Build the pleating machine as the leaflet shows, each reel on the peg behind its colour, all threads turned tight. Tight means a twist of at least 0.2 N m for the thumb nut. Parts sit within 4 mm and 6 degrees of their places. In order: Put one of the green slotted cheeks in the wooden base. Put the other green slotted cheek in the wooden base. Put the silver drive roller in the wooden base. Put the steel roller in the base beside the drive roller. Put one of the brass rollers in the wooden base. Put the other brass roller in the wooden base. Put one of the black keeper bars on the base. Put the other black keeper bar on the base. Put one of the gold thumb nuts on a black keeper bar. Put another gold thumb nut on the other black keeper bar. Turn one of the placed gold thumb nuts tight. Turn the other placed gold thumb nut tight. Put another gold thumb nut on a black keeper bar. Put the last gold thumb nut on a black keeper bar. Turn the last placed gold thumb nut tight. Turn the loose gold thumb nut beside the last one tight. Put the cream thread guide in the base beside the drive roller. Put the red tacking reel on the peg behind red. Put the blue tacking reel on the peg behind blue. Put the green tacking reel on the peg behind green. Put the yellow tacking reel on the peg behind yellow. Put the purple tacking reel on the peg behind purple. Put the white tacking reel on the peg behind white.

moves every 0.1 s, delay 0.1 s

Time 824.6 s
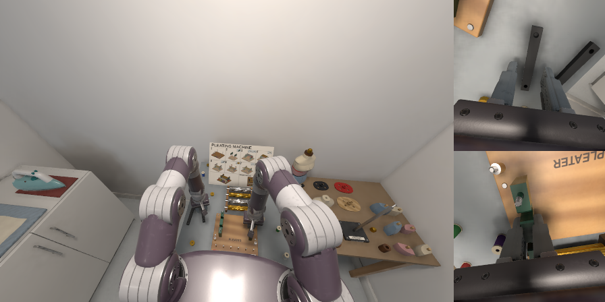C544 R529712324500600500401500511016e531585316 L460715349500600500403500475036e458590334

hold
R500499499500500500510
hold
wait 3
R501493499
R501486499501499500500
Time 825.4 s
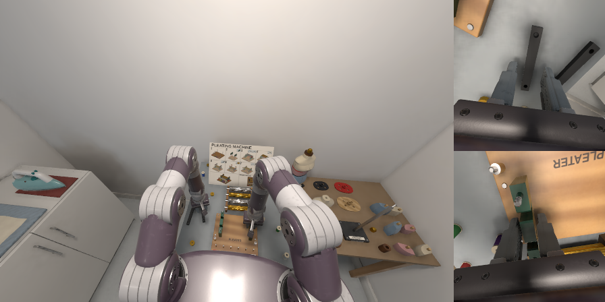C544 R529712324500600499401500511026e531585316 L460715349500600500403500475036e458590334

R501474500501494500500
R500464502500488500500
R498464509500481500500
R496469517500473500510
R494482527500466500500
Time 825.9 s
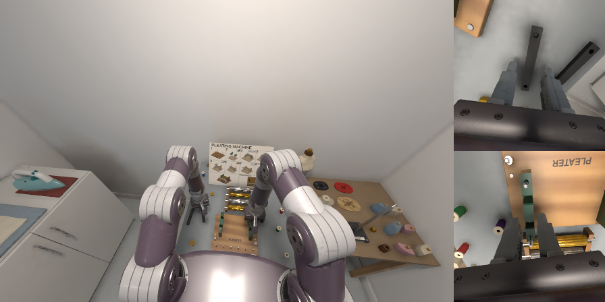C544 R529698326500600501400500494026e532573312 L460715349500600500403500475036e458590334

R492494536500461500500
R492505539500458499500
R491512540501455499500
R491518540501453500500
R491520539501454500500
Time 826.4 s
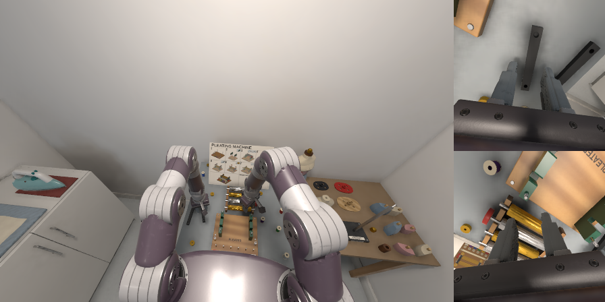C544 R525697344500600500429500430036e531576315 L460715349500600500403500475036e458590334

R492521537501460500500
R493520532501467500500
R495516522501478500500
R497513513501486500500
R499507505502494500500
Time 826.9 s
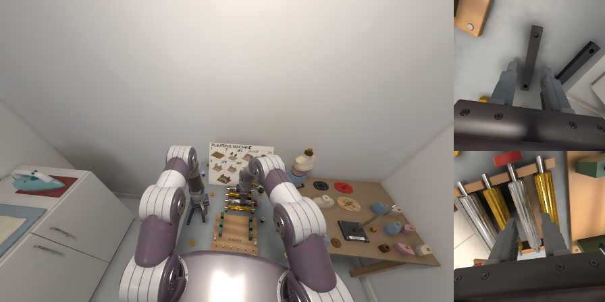C544 R521707361499600499486499401036e530592323 L460715349500600500403500475036e458590334

R500502501
R500499499501500500500
hold
R500501499
R500508498
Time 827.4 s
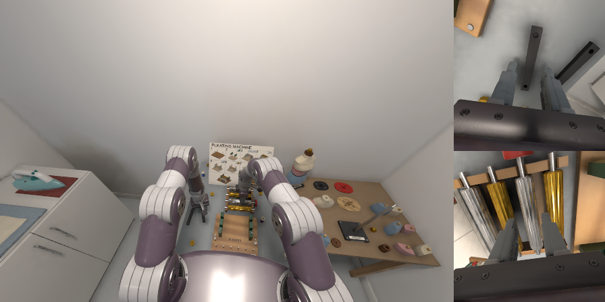C544 R520709363500600500492500400036e529594324 L460715349500600500403500475036e458590334

R499516498
R499523498500500499500
R500526499
R500521499500500500500
R501513499
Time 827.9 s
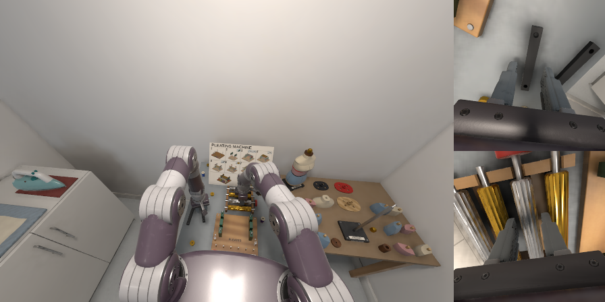C544 R520718363501600500492500400036e528603325 L460715349500600500403500475036e459590334

R501505499
hold
hold
R500499499500500500478
hold
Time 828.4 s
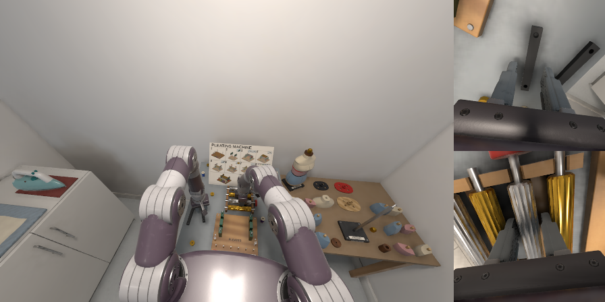C544 R520722363500600500492500400036e529606325 L460715349500600500403500475036e458590334

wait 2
R500498499
R500493499
R500487499
R500477499
R500466497
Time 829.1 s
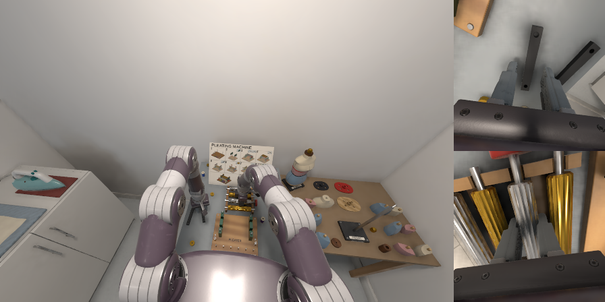C544 R520720363500600500492500400026e528604325 L460715349500600500403500475036e458590334

R499457492
R498452484
R496457474500501500500
R494466464
R492478454
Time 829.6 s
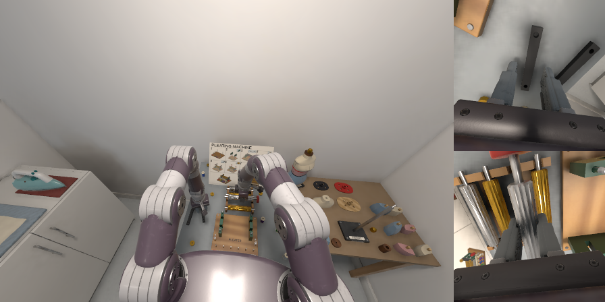C544 R519700357500600501491501400026e528584319 L460715349500600500403500475036e458590334

R491489447
R490499445499501500500
R490505444
R492510451
R494514461499500500500
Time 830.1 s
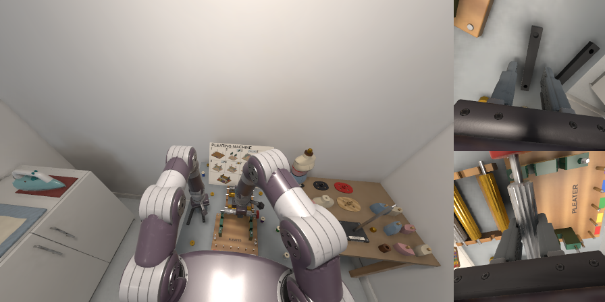C544 R514696331500600501490501401026e522572309 L460715349500600500403500475036e458590334

R497515475
R499513487
R500508495
hold
hold
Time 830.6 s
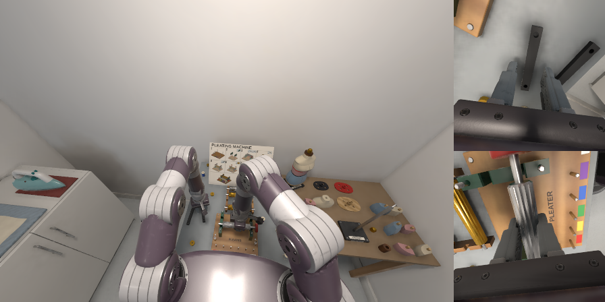C544 R512702320500600500490500401026e518577308 L460715349500600500403500475036e459590334

hold
R500499498
R499501499
R499503499
R500504499
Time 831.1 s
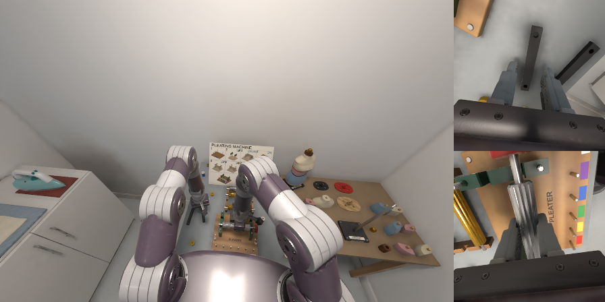C544 R512704320500600500490500401026e517577308 L460715349500600500403500475036e459590334

R501504499
R501504499
R500504499
R500504499
R501503499
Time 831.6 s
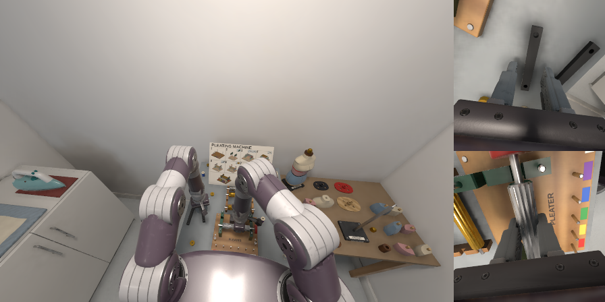C544 R512707320500600500490500401026e517580309 L460715349500600500403500475036e459590334

R501504498
R501504498
R500504499
R501503499
R501504499
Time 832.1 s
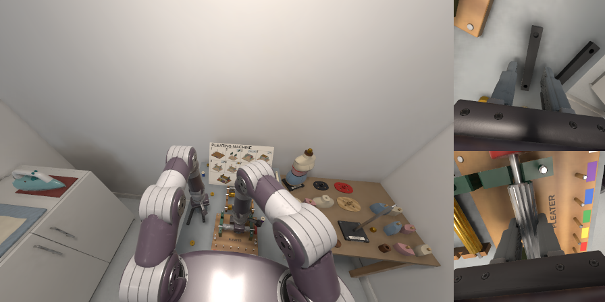C544 R512710320500600500490500401026e517583309 L460715349500600500403500475036e459590334

R501504499
R500504499
R500503498
R500503499
R501504499
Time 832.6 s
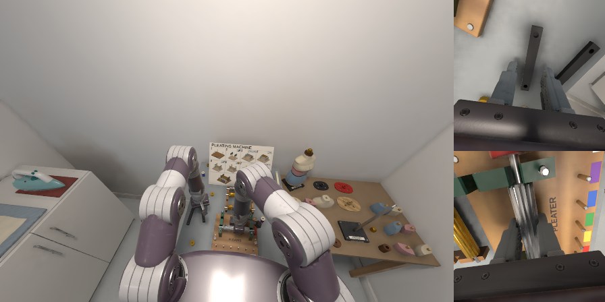C544 R512713320500600500490500401026e516586310 L460715349500600500403500475036e459590334

R501504498
R500504499
R500504499
R501504499
R501503499
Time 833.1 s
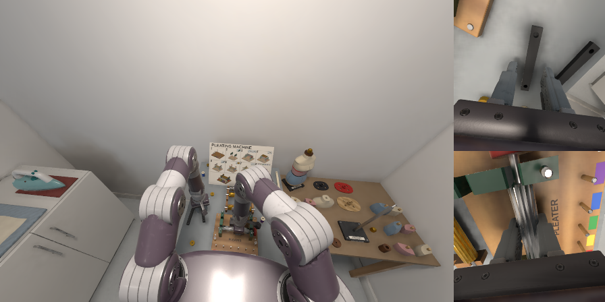C544 R512716320500600500490500401026e516589310 L460715349500600500403500475036e459590334

R501503499
Re491500518
Re491499518
hold
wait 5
R500499498500500500510
